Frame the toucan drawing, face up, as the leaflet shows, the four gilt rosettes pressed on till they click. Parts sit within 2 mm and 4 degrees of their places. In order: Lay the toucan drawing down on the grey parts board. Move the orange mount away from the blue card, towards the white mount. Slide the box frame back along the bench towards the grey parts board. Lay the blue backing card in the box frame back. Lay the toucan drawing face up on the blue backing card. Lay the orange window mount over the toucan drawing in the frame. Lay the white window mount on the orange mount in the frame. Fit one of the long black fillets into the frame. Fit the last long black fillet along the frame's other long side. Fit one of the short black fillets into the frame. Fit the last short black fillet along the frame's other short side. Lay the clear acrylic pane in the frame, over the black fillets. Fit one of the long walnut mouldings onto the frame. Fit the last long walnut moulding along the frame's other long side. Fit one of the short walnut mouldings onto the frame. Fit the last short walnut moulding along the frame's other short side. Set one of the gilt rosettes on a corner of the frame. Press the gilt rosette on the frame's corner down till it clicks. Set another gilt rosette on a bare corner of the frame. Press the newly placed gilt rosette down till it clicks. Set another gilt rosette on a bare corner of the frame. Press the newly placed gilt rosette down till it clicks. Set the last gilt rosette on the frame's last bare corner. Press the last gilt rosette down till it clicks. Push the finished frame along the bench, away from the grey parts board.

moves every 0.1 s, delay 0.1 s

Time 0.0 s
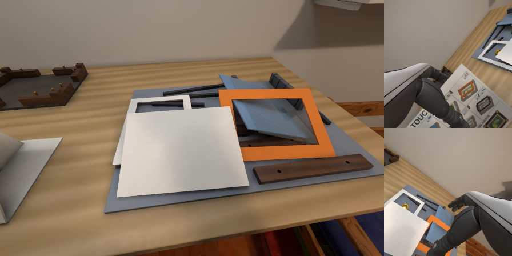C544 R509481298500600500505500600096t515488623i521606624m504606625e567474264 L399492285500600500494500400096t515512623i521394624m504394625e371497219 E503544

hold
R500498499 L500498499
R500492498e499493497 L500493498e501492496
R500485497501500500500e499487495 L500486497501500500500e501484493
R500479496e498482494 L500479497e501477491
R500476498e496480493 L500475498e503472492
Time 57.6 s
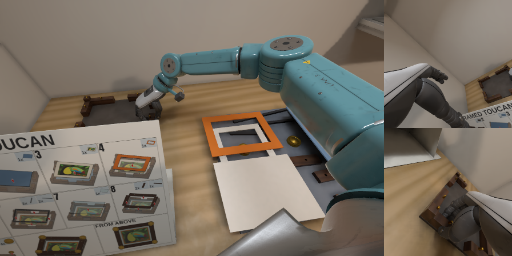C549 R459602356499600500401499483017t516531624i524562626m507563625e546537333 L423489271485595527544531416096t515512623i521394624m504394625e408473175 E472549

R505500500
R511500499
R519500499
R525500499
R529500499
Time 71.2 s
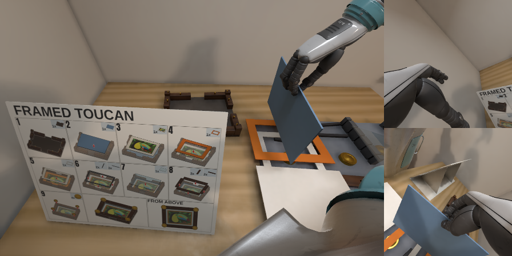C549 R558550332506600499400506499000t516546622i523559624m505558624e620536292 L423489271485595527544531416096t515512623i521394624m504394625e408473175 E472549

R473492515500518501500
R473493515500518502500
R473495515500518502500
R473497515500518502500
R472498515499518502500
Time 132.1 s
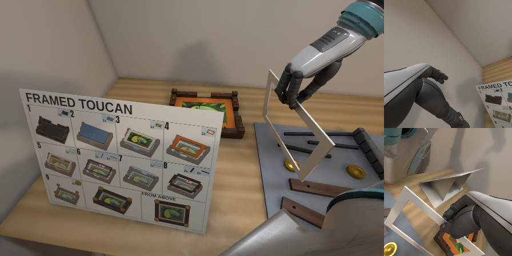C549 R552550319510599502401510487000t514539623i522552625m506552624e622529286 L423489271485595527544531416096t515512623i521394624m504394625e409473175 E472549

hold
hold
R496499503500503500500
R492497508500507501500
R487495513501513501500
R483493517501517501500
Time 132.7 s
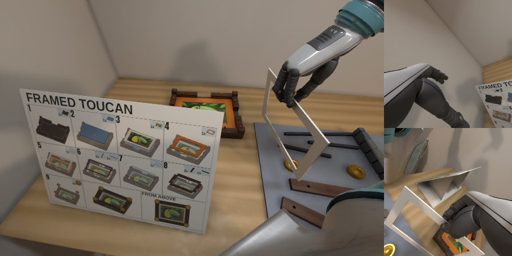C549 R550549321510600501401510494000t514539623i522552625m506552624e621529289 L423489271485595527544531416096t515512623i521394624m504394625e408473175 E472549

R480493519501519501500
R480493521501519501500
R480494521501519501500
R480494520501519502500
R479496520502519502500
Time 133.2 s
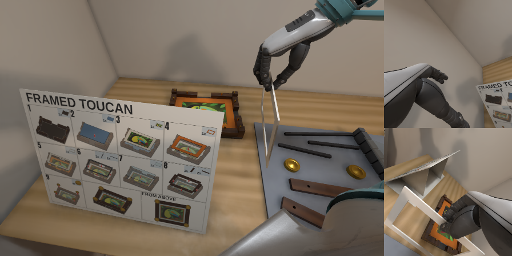C549 R540546331508600499404508528000t514539623i522552625m506552624e615530300 L423489271485595527544531416096t515512623i521394624m504394625e408473175 E472549

R479498520502520501500
R479500520501520501500
R480500521501519501500t501522491m500492497
R480500521502519501500
R479500520502519501500
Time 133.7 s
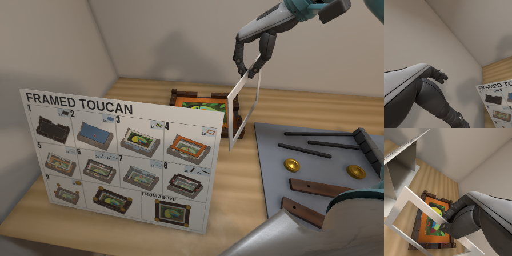C549 R529545342506600498420506560000t514539624i522552625m506552625e605531312 L423489271485595527544531416096t515512623i521394624m504394625e408473175 E472549

R479501520501519501500e479497519
R480502520501519502500
R480504520502519502500
R480507520502519501500
R480508520501520501500
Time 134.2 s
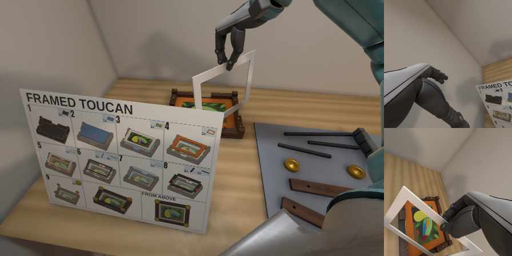C549 R518547353503600499446503584000t514539624i522551625m507552625e593530322 L423489271485595527544531416096t515512623i521394624m504394625e408473175 E472549

R480508519501519501500
R482507517501517501500
R485506515502515501500t502522490m498491495
R489505510501511500500
R493503506501506500500
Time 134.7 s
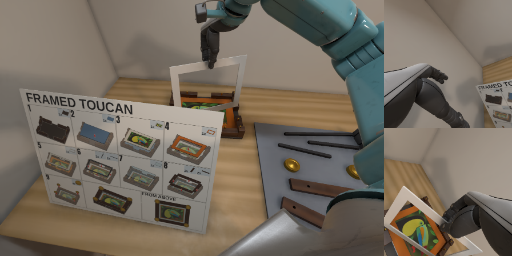C549 R509550362501600500473501596000t514539624i522551625m507552625e582530327 L423489271485595527544531416096t515512623i521394624m504394625e408473175 E472549

R497501503
R500500501500501500500
hold
hold
R500504499501501500500
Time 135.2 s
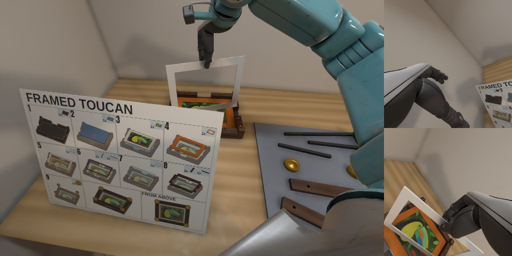C549 R507551363501600500479500598000t514539624i522552625m505552625e579531329 L423489271485595527544531416096t515512623i521394624m504394625e408473175 E472549

R500508499
R500514499500502501500
R500518500500502501500
R499520500
R498518498500501500500
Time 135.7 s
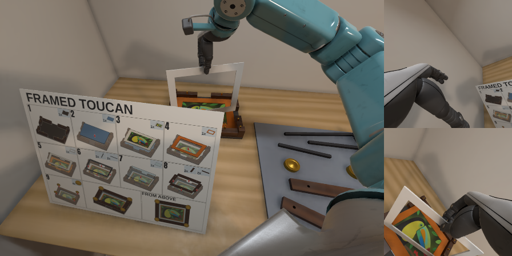C549 R507556363500600500481500598000t514539624i522551625m505552625e580533328 L423489271485595527544531416096t515512623i521394624m504394625e408473175 E472549

R497512495500503500500
R497506492500504500500
R498502487500508500500
R501500484500511500500e492497503
R502499483500512500500e492495503
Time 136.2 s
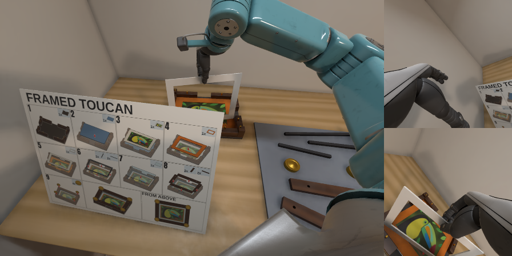C549 R506562360500600501488499599000t514539624i522551625m505552625e579535329 L423489271485595527544531416096t515512623i521394624m504394625e408473175 E472549

R502499484500511500500e494492502
R502500486500509500500e495491501
R501500489500507500500e496492501
R500500493499505500500e497493501
R500500496e498493500
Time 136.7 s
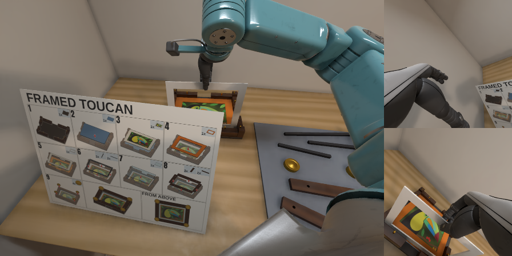C549 R507562352500600501507499600000t514539624i522552625m505552625e576531330 L423489271485595527544531416096t515512623i521394624m504394625e408473175 E472549

hold
hold
hold
R500500500
R500500500t501516493i499492496m500494497
R500501504498500500500t500506498i500497499m500498499
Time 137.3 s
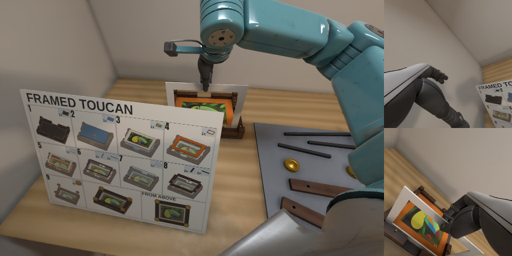C549 R507562351500600500508500600000t514539624i522552625m505552625e576530330 L423489271485595527544531416096t515512623i521394624m504394625e408473175 E472549

R501502510495500500500t500499500i500501500m500501500e503495499
R501504519492500500500t500499500i500502500e503493499
R502507527490500501500t500499500i500502500m500502500e500498500
R502513534489500501500t500498500i500503500m500503500e498504501
R503519538489499501500t500495500i500507500m500507500
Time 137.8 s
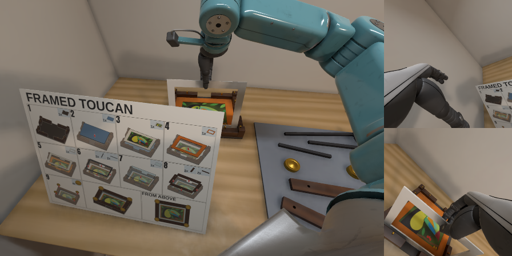C549 R508564360499599488509512599002t514537624i523554625m505554625e576529330 L423489271486595527544531416096t515512623i521394624m504394625e408473175 E472549

R503526538490499501500t501489500i500512500m500513500
R503531537490499501500t501488500i501514500m501514500
R502537533490499501500i501511501
R501541528490500502500
R501541522490500502500
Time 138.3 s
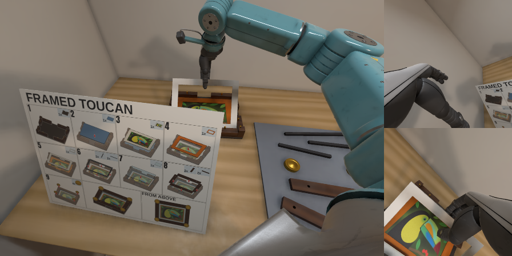C549 R509580377498595467507533594030t515525624i523569625m506569625e569536332 L423489271485595527544531416096t515512623i521394624m504394625e408473175 E472549

R501538516490499501500
R501532511492499500500
R500526507495500501500
R500519503
R500513501500500500500
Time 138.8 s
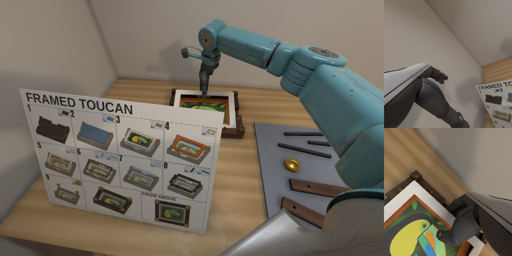C549 R509595384497589454505546589032t515523624i524571626m506570625e562542333 L423489271485595527544531416096t515512623i521394624m504394625e409473175 E472549

R500506504
R500502507502500500500
R501500509503500500500
R501500509
R500499509502500500500
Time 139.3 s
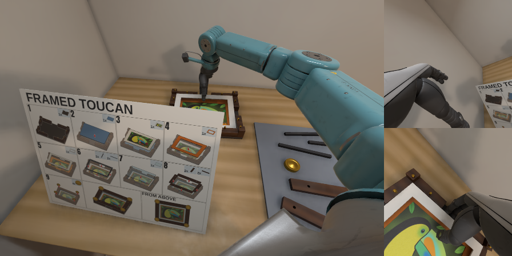C549 R509599386497589455505545589032t515523624i524571626m506570625e560543333 L423489271485595527544531416096t515512623i521394624m504394625e408473175 E472549

R500497508503500500500
R501492507503500500500
R501487505502500500500
R500482501502500499500
R500479498502500499500
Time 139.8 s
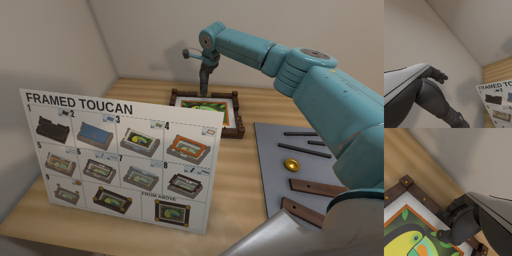C549 R509595390497591459505541591032t515523624i524571626m506570625e559541333 L423489271485595527544531416096t515512623i521394624m504394625e408473175 E472549

R500479495502500500500
R500481493502500500500
R499486493
R499491496
R500496498
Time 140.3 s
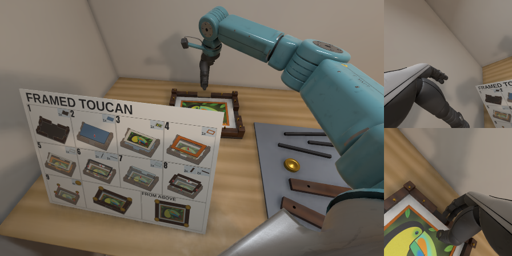C549 R509586388498593462506538592032t515523624i524571626m506570625e562538333 L423489271485595527544531416096t515512623i521394624m504394625e408473175 E472549

hold
hold
hold
R508501496501500500500t500505501i500494500m501496501
R519503491502500500500
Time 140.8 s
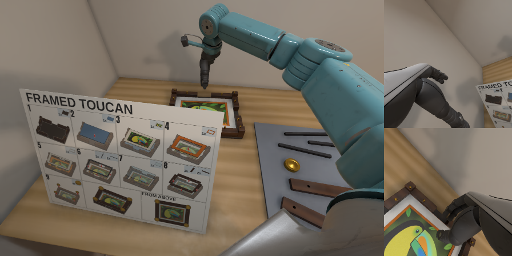C549 R510585387498593462506538592032t515523624i524570626m506570625e562538333 L423489271485595527544531416096t515512623i521394624m504394625e408473175 E472549

R534504485504500500500t500505500m500496500e543501490
R544505480505499500500t501505499i500497499m500497499e554501483
R550506476505499500500t500501500i500499500m500498500e559499476
R551507476505499500500m500499500
R551507476505499500500t500499500i500501500
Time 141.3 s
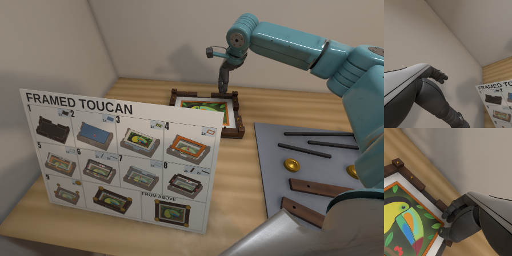C549 R533588377498596472505529596020t515529625i524564625m507565625e591538323 L423489271486595527544531416096t515512623i521394624m504394625e408473175 E472549

R551506476505499500500
R551506477505499500500
R551506477505500500500
R551507476505500500500
R551507476505499499500
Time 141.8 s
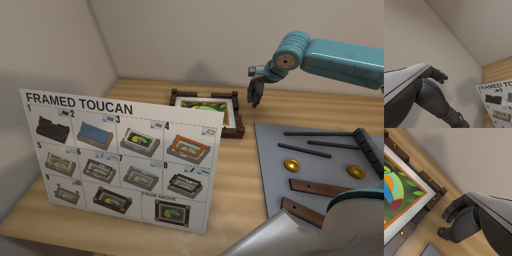C549 R560592365498598482504518598021t515529624i524565625m506565625e615534300 L423489271486595527544531416096t515512623i521394624m504394625e408473175 E472549

R551506476505499499500
R551506477505499500500
R551507477505499500500e517486449
R551506477505499500500e513488448
R551506476505500500500e508488451
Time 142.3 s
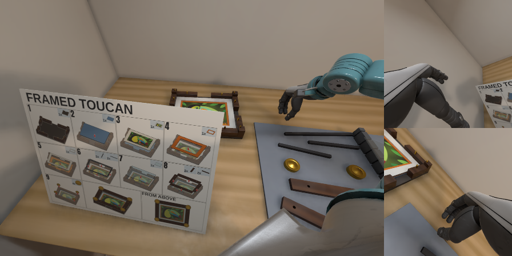C549 R587595353499600492501508600021t515529624i524565625m506565625e626526273 L423489271486595527544531416096t515512623i521394624m504394625e408473175 E472549

R551507476505500500500e504488454
R546506479505499500500e501490461
R539505482504499500500
R528503487503500499500
R518502492
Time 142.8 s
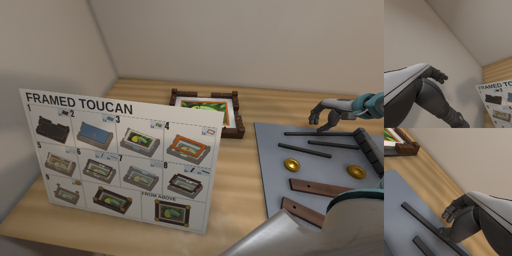C549 R608598343500600499501501600021t515529624i524565625m506565625e627522256 L423489271485595527544531416096t515512623i521394624m504394625e408473175 E472549

R508501497501500500500
R502501499
hold
hold
R500505499499500500500
R500511498
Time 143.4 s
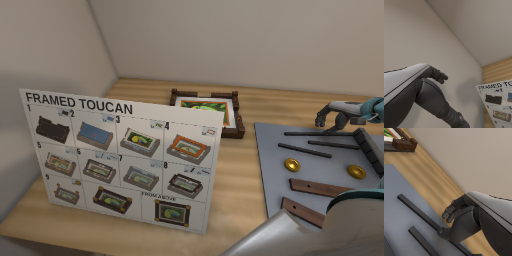C549 R611598342500600501501499600021t515529624i524565625m506565625e626520253 L423489271485595527544531416096t515512623i521394624m504394625e408473175 E472549

R500513498
R499512498
R499508499
hold
hold
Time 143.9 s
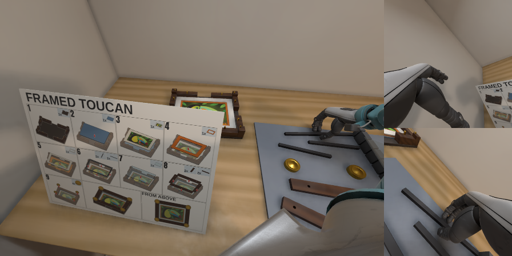C549 R611603341500600500501500600021t515529624i524565625m506565625e627522254 L423489271485595527544531416096t515512623i521394624m504394625e408473175 E472549

hold
Rt500505500i500496500m500495500
hold
Ri500496500m500495500
Rt500504500i500496500m500495500
Rt500504500i500496500m500495500
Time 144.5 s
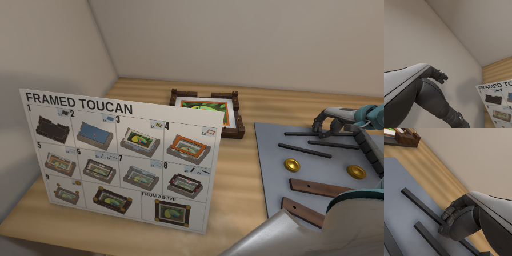C549 R611604341500600500501500600012t515534624i524561625m506560625e627522254 L423489271485595527544531416096t515512623i521394624m504394625e408473175 E472549

Ri500496500m500495500
Rt500499500i500496500m500499500
Rm500500499
Rt500506498i500499499m500497498
Rt501512497i499498499m499494498
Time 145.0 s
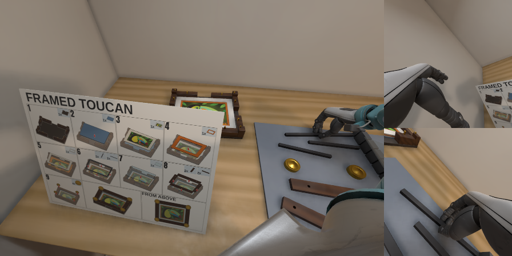C549 R611603341500600500501500600008t515533625i524556626m507557625e627522254 L423489271485595527544531416096t515512623i521394624m504394625e408473175 E472549

Rt501516495i499496498m499493497
Rt501514496i499495498
R499498501i499494498m500492497
R498493502
R492488504
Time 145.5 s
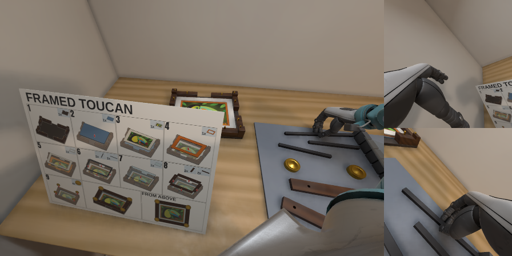C549 R610602341500600500501500600005t515537624i524557625m507556626e627522254 L423489271485595527544531416096t515512623i521394624m504394625e408473175 E472549

R483484508500501499500
R471484514
R461486519499501499500e502511524
R454489522i500497499e501514533
R453491522500501499500t499495502i501502501m500500501
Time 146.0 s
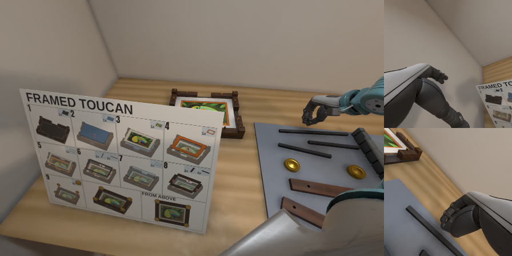C549 R597596348501600499502501600000t516544622i523553624m506552624e627524260 L423489271485595527544531416096t515512623i521394624m504394625e408473175 E472549

R469495514t499498502i501499501m500499501
hold
Rt500502501i500497501
Rt500501500i499500500
R503501498t500499500i500502500m500501500
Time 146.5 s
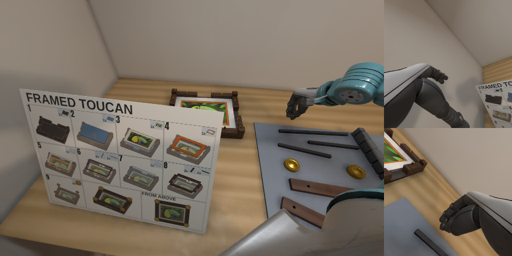C549 R586594353502600499503501600000t515542625i524553626m506551625e626527271 L423489271485595527544531416096t515512623i521394624m504394625e408473175 E472549

R509502496500501500500t500493500i501509501m500507500
R520504491t500488500i500511500m500512500
R530506486500501501500t500488500m500512500
R536507483501502501500t500492500i499505499
R536507483501502501500
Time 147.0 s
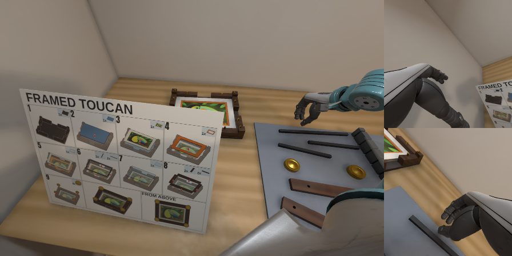C549 R596596348501600499504501600017t515531624i524563625m506563625e627525264 L423489271485595527544531416096t515512623i521394624m504394625e408473175 E472549

R529506486i500501500e499495479
R520504491500501501500
R510502496
R504501498
hold
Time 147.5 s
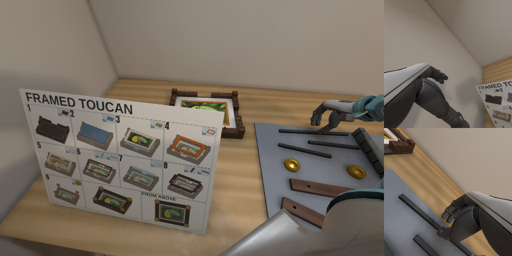C549 R607598343500600500506500600021t515529625i524565625m506565625e627522254 L423489271485595527544531416096t515512623i521394624m504394625e408473175 E472549

hold
R500506500
R499512500
R499514500
R500513500
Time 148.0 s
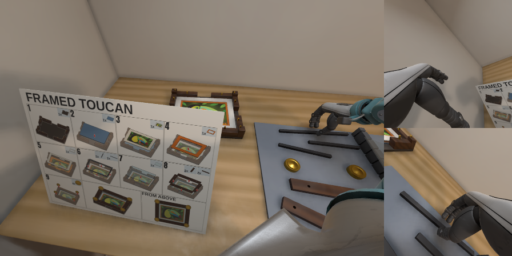C549 R607602343500600500507500600021t515529625i524565625m506565625e627523255 L423489271485595527544531416096t515512623i521394624m504394625e408473175 E472549

R500508500
hold
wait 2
Rt500506500i500495500m500495500
hold
R500501500i500495500m500495500
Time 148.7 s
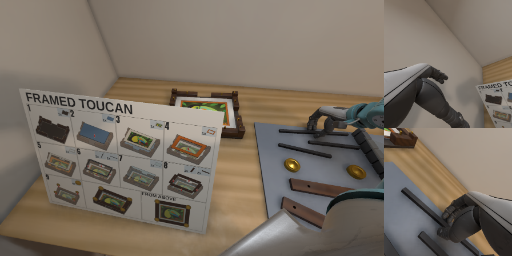C549 R607604343500600500506500600020t515529625i524564625m506564625e627524256 L423489271485595527544531416096t515512623i521394624m504394625e408473175 E472549

Rt500505500i500495500m500495500
Rt500505500i500495500m500495500
Rt500505500i500495500m500495500
Rt500503499i500499499m500499499
Rt500507497i499497498m500497498
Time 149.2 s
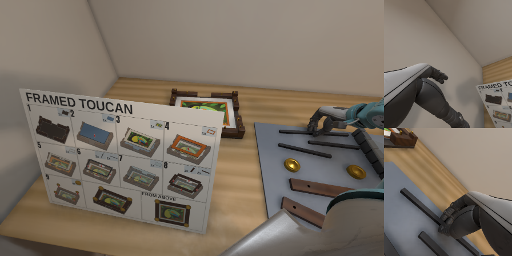C549 R607604343500600500506500600007t515535625i524557626m507557626e627524256 L423489271485595527544531416096t515512623i521394624m504394625e408473175 E472549

Rt501513495i499495498m499495497
Rt501515495i499494498m499494497
hold
Rt501513496i499493498
hold
hold
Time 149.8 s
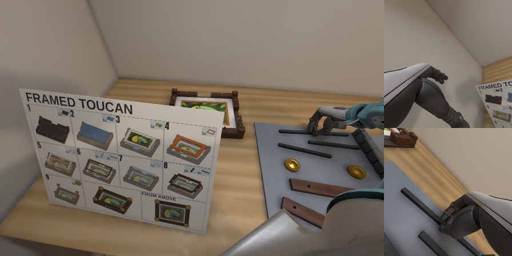C549 R607604343500600500506500600005t515537624i524557626m506557625e627524256 L423489271485595527544531416096t515512623i521394624m504394625e408473175 E472549

R499495501
R496491502
R488486506499501499500
R478483510
R468484515500500499500
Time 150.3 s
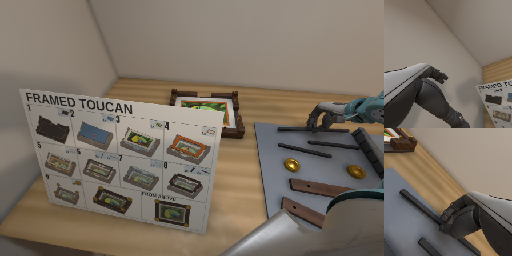C549 R604599345500600499507501600005t515537624i524557626m506557625e627524257 L423489271485595527544531416096t515512623i521394624m504394625e408473175 E472549

R460488519
R455490522500500499500e498514538
R453491523500500499500
R452490523
R452491522500500499500
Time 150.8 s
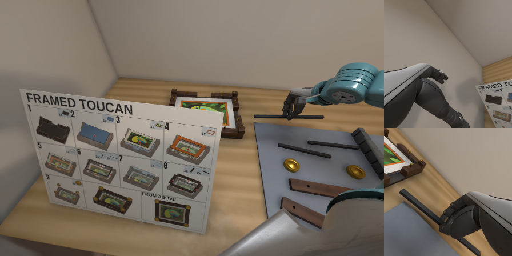C549 R579593356502600499507500600005t515537624i524557626m506557625e625530279 L423489271485595527544531416096t515512623i521394624m504394625e408473175 E472549

R452491522500500498500
R452492522
R453494523
R453496523500500499500
R452498522
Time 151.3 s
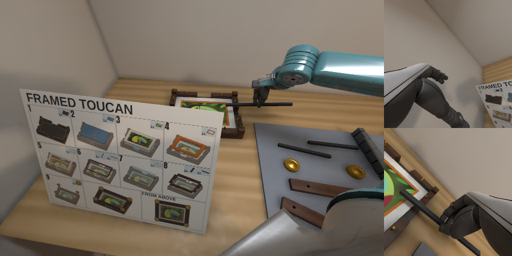C549 R554590368504600499507501600005t515537624i524557626m506557625e612535304 L423489271485595527544531416096t515512623i521394624m504394625e408473175 E472549

R452499522501499498500
R452500522e460506537
R452500523500500499500
R452499523500500499500
R452500522
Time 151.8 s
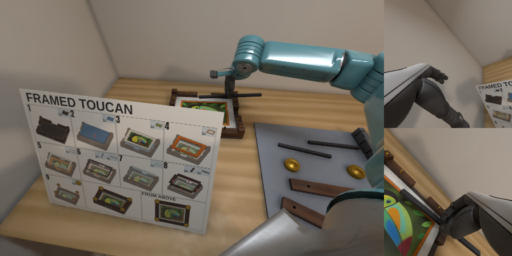C549 R531589379507600499507501600005t515537624i524557626m506557625e595538320 L423489271485595527544531416096t515512623i521394624m504394625e408473175 E472549

R452500522501500499500
R455500521
R472500513501500499500
R490500505t502513496i498493497
hold
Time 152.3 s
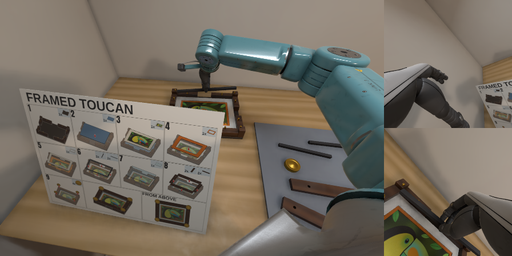C549 R511589388509600499507500600005t515537624i524557626m506557625e572541331 L423489271485595527544531416096t515512623i521394624m504394625e409473175 E472549

hold
hold
hold
R501508499e501499500
R501516499499500501500
